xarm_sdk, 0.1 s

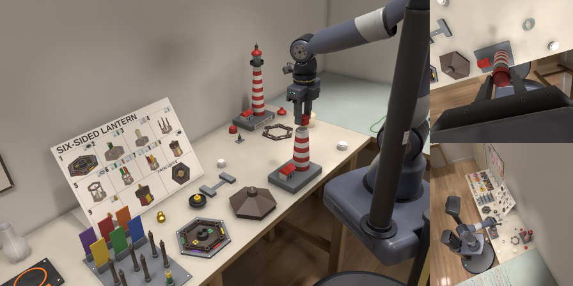R 295 167 217, -1 0 -100, 41 -91 0, 39. Base. Camera -595 733 772, 82 -25 -52, -34 -94 -8
arm.set_servo_cartesian([294.7, 166.9, 217.2, -179.9, 0.3, 24.0])
arm.set_gripper_position(301)
base.move(0.0, 0.0, 0.0)

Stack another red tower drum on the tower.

arm.set_servo_cartesian([294.6, 166.7, 203.8, -179.8, 0.4, 24.0])
arm.set_gripper_position(226)
base.move(0.0, -0.1, 0.0)
